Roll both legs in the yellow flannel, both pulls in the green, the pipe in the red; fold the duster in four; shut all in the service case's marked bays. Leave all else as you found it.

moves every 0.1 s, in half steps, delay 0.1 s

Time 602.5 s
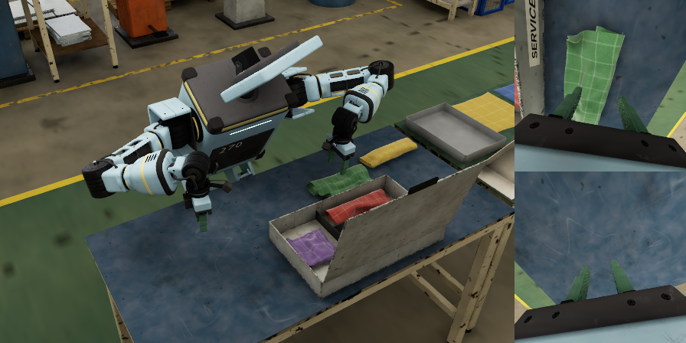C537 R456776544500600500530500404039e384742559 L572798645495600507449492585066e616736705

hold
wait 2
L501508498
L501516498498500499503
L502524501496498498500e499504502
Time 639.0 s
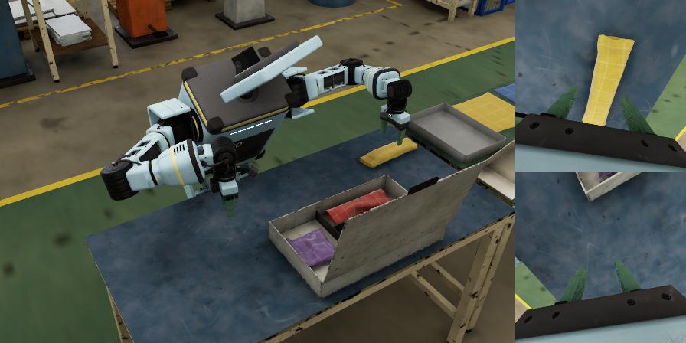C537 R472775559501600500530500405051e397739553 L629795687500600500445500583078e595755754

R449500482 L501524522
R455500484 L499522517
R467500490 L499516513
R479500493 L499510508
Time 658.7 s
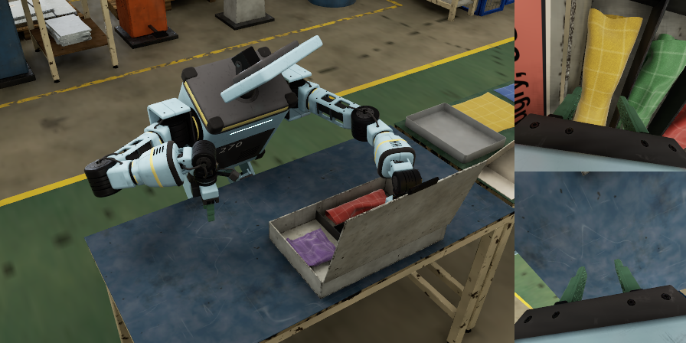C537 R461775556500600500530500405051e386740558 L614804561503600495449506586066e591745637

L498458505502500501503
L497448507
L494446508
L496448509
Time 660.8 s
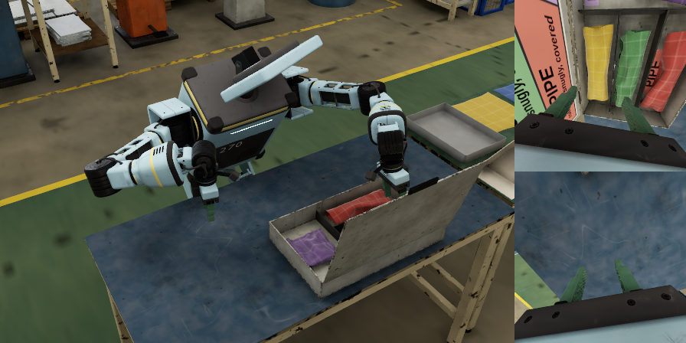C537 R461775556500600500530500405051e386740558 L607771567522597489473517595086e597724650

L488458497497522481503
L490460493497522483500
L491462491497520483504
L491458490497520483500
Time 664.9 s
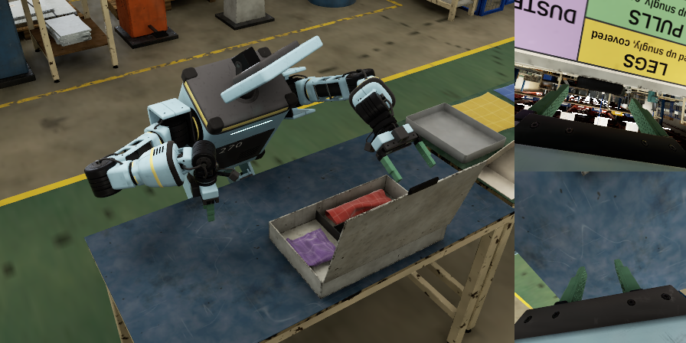C537 R461775556500600500530500405051e386740558 L607716527546546424585500552110e585714642

L512512479
L509510484
L508508488
L508506488
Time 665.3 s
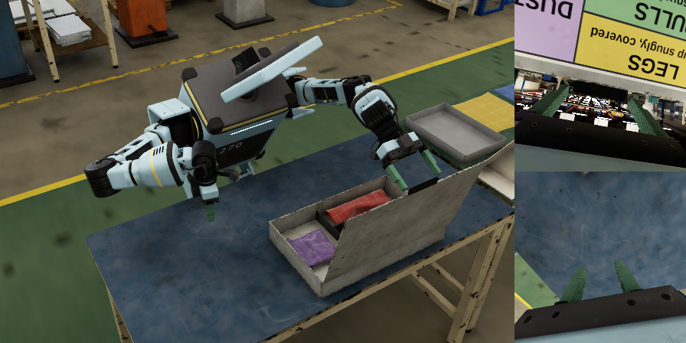C537 R461775556500600500530500405051e387740558 L609719523546546424585500552110e582716638

L507504490
L504506491
L503504493
hold
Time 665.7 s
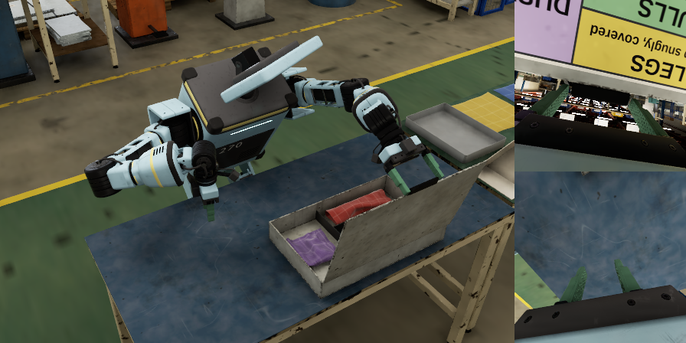C537 R461775556500600500530500405051e386740558 L611720521546546424585500552110e580717636

L501500498
hold
hold
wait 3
L500500500498500499492
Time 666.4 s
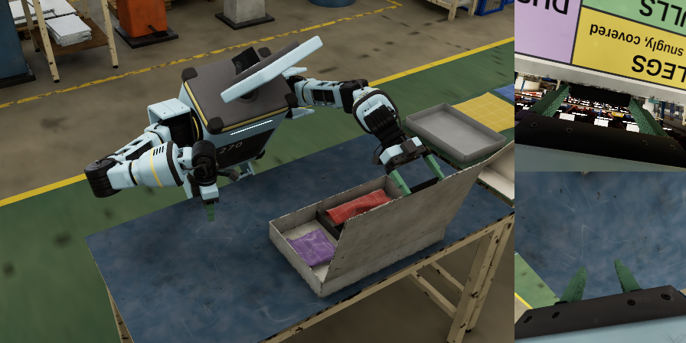C537 R461775556500600500530500405051e386740558 L611720521546546424585500552110e580717635

hold
hold
hold
L500500500502500501494
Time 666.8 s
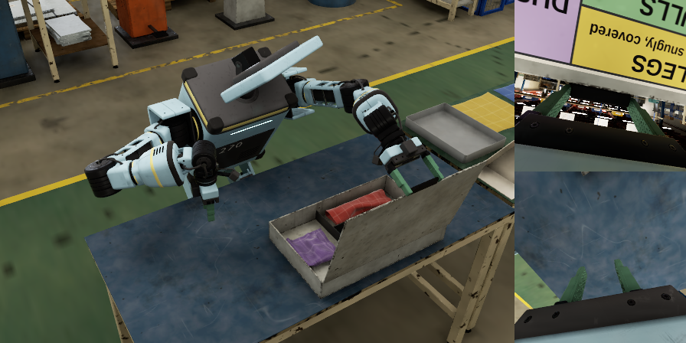C537 R461775556500600500530500405051e387740558 L611720521547545424585500552102e580717636

hold
hold
hold
L498500499500502500490
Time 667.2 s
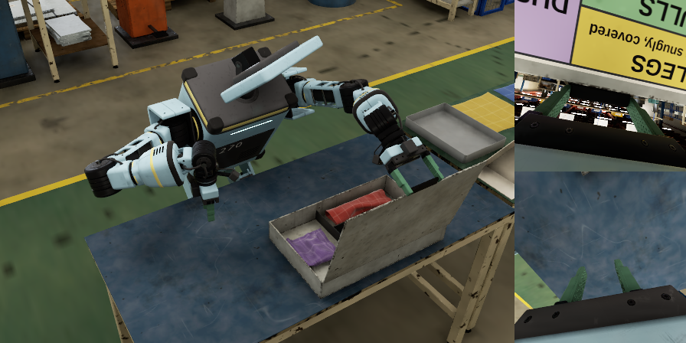C537 R461775556500600500530500405051e387740558 L611720521546546424585500552100e580717635

L498500499500502500490
L498500499500502500490
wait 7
L496498505e507490510
L493498510
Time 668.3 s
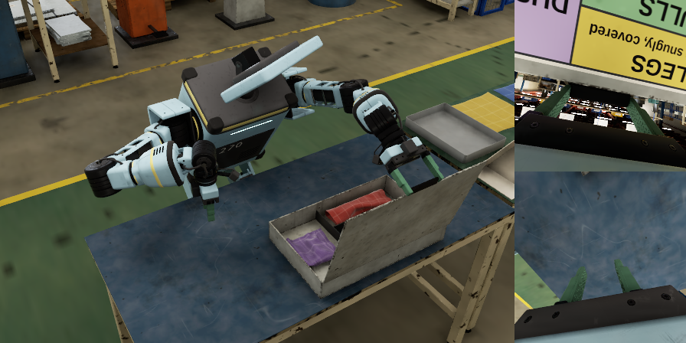C537 R461775556500600500530500405051e387740558 L611720521547546424585500552100e580717635

L488496517
L486496522502502501500
L482496527504502502500
L480496530
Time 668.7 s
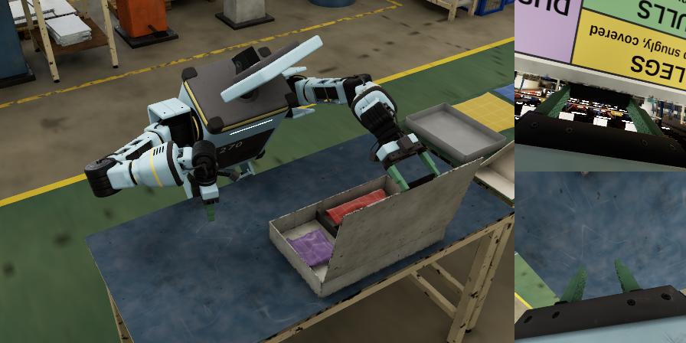C537 R461775556500600500530500405051e386740558 L609719524547545424585500553100e583715639

L477496538504502502500
L472498542506502501500
L472500544508502501500
L472502544508502501500
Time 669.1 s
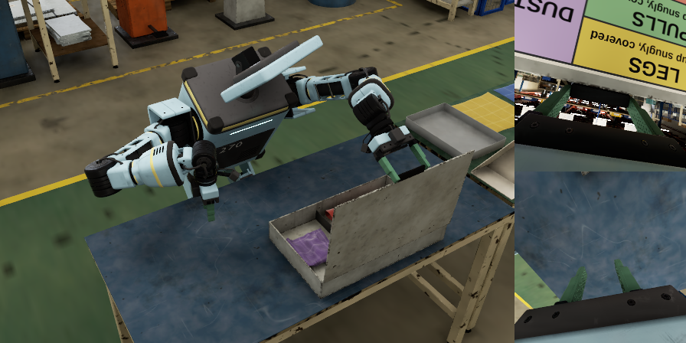C537 R461775556500600500530500405051e386740558 L604718533546547425585501553100e589712646

L472504542508502501500e514482532
L475504541508500501500
L477506538508500501500
L479506532508498501500
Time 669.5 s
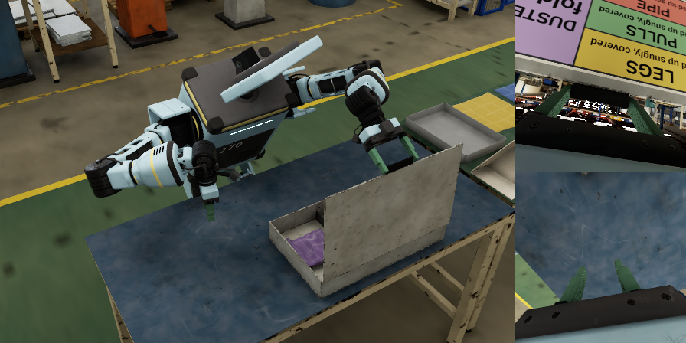C537 R461775556500600500530500405051e386740558 L598719542544551426586501551100e593709654

L485506524
L490504513506498501500
L496504505
L497502501
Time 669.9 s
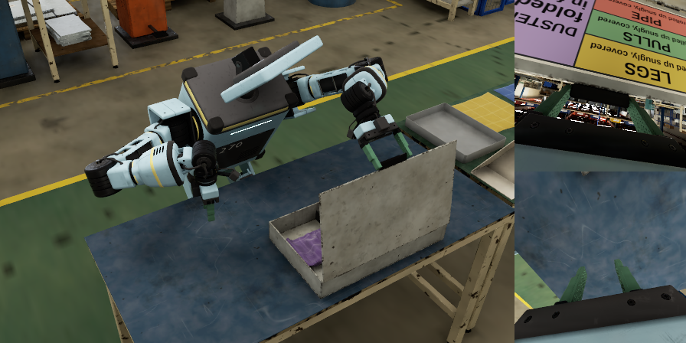C537 R461775556500600500530500405051e386740558 L595719547543553427586501551100e595708657

L498502499
hold
L498502499
L494504508
L490506517506498501500
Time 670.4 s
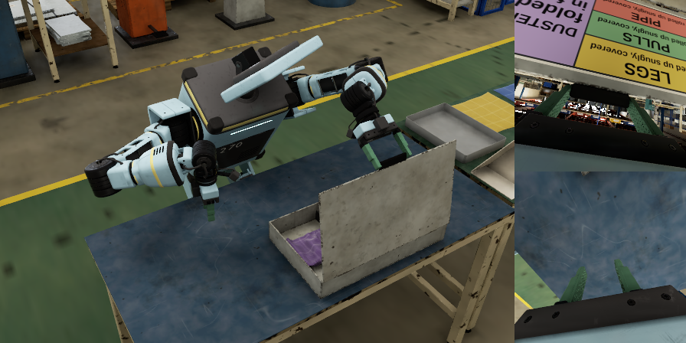C537 R461775556500600500530500405051e386740558 L595719548543553427586501551100e595708658

L487510525508498501500
L483512529508498501500
L479514537508498501500e511508509
L478518540510498502500e513510510
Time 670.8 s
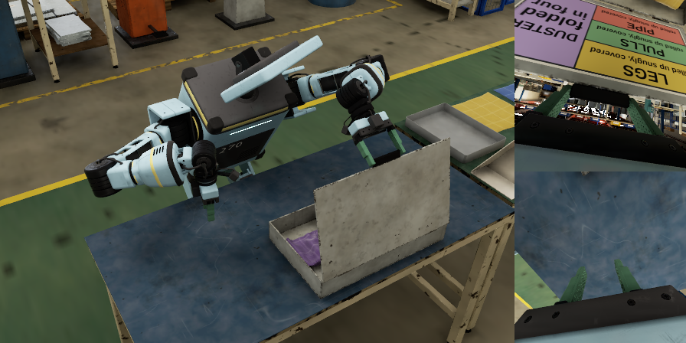C537 R461775556500600500530500405051e386740558 L592721553542556428586501551100e597708661

L474522543510498502500
L473526547512498503500
L472530549512498503500e511512509
L472532549512498503500e513520506
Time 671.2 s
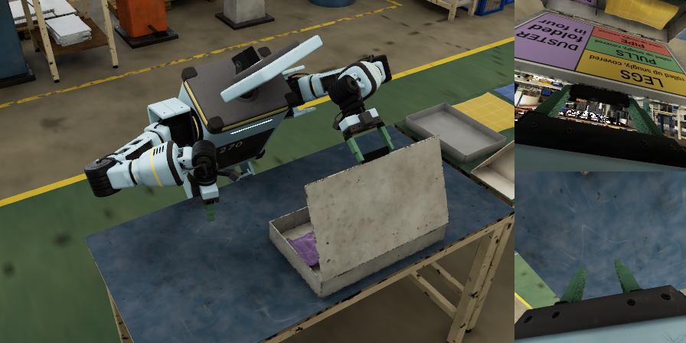C537 R461775556500600500530500405051e386740558 L585726565540561431586501551100e601711666

L473534547514498504500
L473536545514498504500
L474540543515498505500
L474542543515498505500
